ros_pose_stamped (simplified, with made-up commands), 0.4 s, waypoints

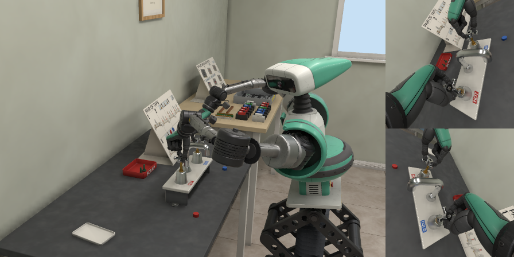R 490 -104 176, -1 0 -100, 71 70 0, 8, tips 15 30 124, 16 61 125, 7 45 63, -10 42 56, -22 42 51. L 489 107 177, -1 0 -100, -71 71 0, 8, tips 15 -30 124, 15 -61 126, 7 -45 63, -10 -43 56, -22 -42 51. Base. Camera -2 1510 812, 29 -90 -33, -95 -31 2
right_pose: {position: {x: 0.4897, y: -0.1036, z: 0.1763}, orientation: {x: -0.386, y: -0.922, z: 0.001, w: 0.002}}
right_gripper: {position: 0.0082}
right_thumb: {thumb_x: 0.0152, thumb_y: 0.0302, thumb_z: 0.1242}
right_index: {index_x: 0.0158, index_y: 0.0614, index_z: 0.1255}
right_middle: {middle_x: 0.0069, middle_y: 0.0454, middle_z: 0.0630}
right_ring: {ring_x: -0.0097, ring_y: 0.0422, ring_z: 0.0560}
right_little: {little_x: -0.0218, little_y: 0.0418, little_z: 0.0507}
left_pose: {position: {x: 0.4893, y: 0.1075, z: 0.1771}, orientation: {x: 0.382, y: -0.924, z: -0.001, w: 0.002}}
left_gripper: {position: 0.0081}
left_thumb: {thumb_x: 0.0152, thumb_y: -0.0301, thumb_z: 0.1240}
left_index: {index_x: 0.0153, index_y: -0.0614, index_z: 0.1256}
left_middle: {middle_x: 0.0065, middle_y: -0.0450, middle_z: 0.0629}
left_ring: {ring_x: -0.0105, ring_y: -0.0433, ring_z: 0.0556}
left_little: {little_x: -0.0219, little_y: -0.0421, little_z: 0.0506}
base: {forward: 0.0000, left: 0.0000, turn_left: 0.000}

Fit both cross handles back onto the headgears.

right_pose: {position: {x: 0.4905, y: -0.1038, z: 0.1654}, orientation: {x: -0.386, y: -0.922, z: 0.001, w: 0.002}}
right_gripper: {position: 0.0000}
right_thumb: {thumb_x: 0.0169, thumb_y: 0.0449, thumb_z: 0.1202}
right_index: {index_x: 0.0179, index_y: 0.0476, index_z: 0.1207}
right_ring: {ring_x: -0.0106, ring_y: 0.0421, ring_z: 0.0558}
right_little: {little_x: -0.0215, little_y: 0.0418, little_z: 0.0506}
left_pose: {position: {x: 0.4900, y: 0.1075, z: 0.1650}, orientation: {x: 0.383, y: -0.924, z: -0.001, w: 0.003}}
left_gripper: {position: 0.0000}
left_thumb: {thumb_x: 0.0162, thumb_y: -0.0436, thumb_z: 0.1202}
left_index: {index_x: 0.0174, index_y: -0.0475, index_z: 0.1212}
left_middle: {middle_x: 0.0065, middle_y: -0.0450, middle_z: 0.0628}
left_ring: {ring_x: -0.0107, ring_y: -0.0437, ring_z: 0.0554}
left_little: {little_x: -0.0212, little_y: -0.0414, little_z: 0.0510}
